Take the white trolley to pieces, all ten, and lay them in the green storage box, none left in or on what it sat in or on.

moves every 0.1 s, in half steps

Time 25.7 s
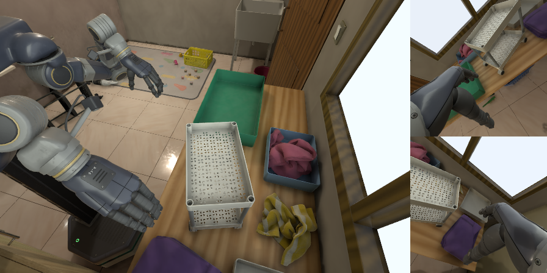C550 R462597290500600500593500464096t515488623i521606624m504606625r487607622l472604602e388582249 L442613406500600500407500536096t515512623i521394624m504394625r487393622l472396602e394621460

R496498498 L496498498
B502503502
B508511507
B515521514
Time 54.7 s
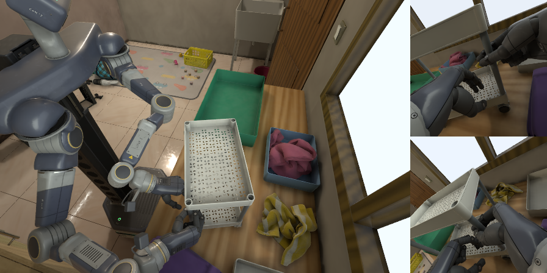C550 R490647303510534594599506487000t514545623i524551626m506555623r489543556l478541551e389654283 L481663312537590477408532478024t515473624i524434625m506434626r490459562l479461556e459625393

Rt502512495i498491496m500497499 L432422494503496499500r500500502l500500502
Rt503514494i497490496 L448410497504494500500r500500502
R499498502t503516493i497489496m500496498 L471402500506492501500r500500502
Rt503518492i497488495m500495497 L488398501509492500500l500500502e476438471
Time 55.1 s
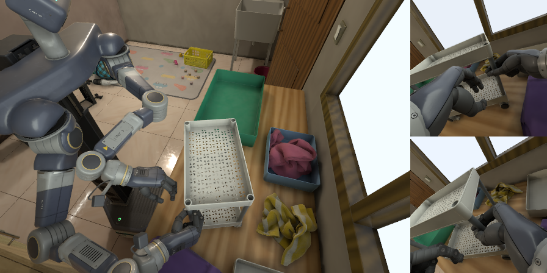C550 R490647303510534593599506487000t514546622i523552626m506554623r489543556l478541551e389654283 L470643311538591481409533475024t515472624i524434625m506434626r490459564l478461558e454614386

Rt503518491 L493396501509492500500r500501501e474434475
Rt504520490i496486494m500494497 L495396502509490500500r500501501e467434476
L503398504509490500500e466436479
L520412505507492499500l501500500e476444491
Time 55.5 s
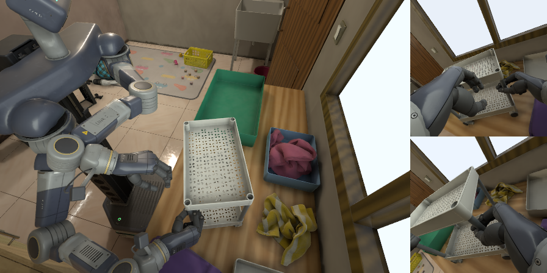C550 R490647303510534593599506487000t515547622i525550625m506553623r489543556l478541551e389654283 L470621311539592490411535471024t515472624i524434625m506434626r490460566l478461559e448600381

L554448508
L574484511503498499500
L566500511
L539502507498500499500
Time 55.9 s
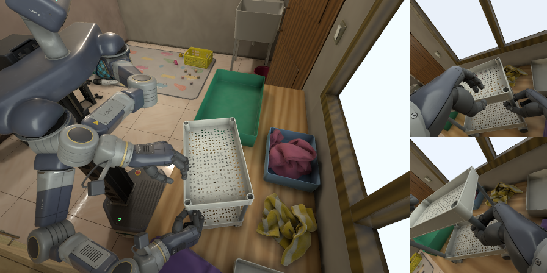C550 R490647303510534593599506487000t515547622i525550626m506553623r489543556l478541551e389654283 L483614312539592494411535470024t515472624i524434625m506434626r490460566l479461559e450596383

L514500504
hold
L496498503
hold
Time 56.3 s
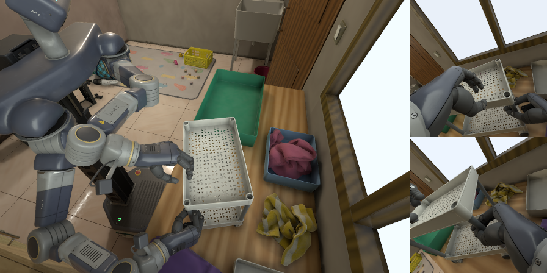C550 R490647303510534593599506487000t515547622i525550626m506553623r489543556l478541551e389654283 L485614312539592493411535470024t515472624i524434625m506434626r490460566l479461559e451596384

Rt504520490
hold
hold
hold
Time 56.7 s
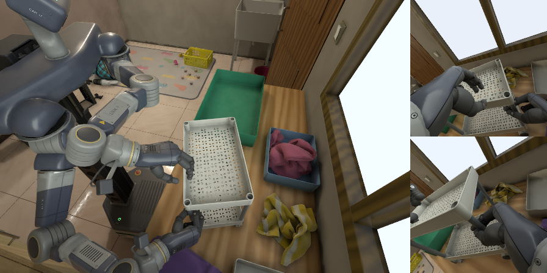C550 R490647303510534593599506487000t515547622i525551626m506553623r489543556l478541551e389654283 L485615312539592493411535470024t515472624i524434625m506434626r490460566l479461559e451596384

hold
hold
hold
hold
hold
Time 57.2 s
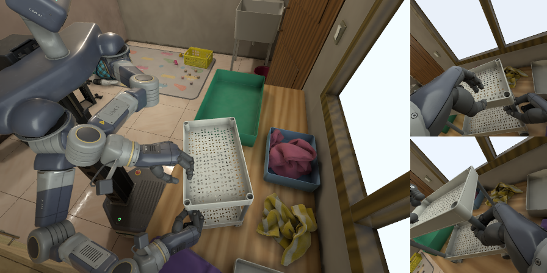C550 R490647303510534593599506487000t515547622i525551626m506553623r489543556l478541551e389654283 L485615312539592493411535470024t515472624i524434625m506434626r490460566l479461559e451596384

Rt504522489i494486494m499494497 L498504504501504498500
Ri494485493 L498510504500510496500
L499518506499514493500
Ri499484493 L499526506500516491500
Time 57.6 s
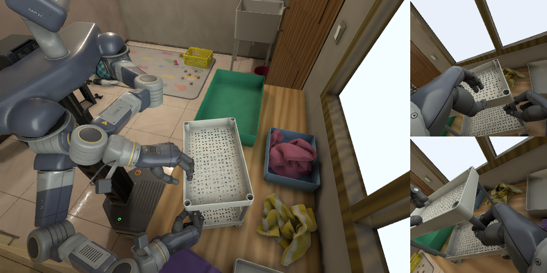C550 R490647303510534593599506487000t514547622i524550625m505553623r489543556l478541551e389654283 L485617313541590490411538476024t515472624i524434625m506434626r490460566l479461559e455598386

L500534504500512496500
Rm500494497 L498540504t500497500i500503500m501505499
Rt507522489 L496536503500502500500i500504500e503514499
Re500496496 L496528503t500497501m500505500
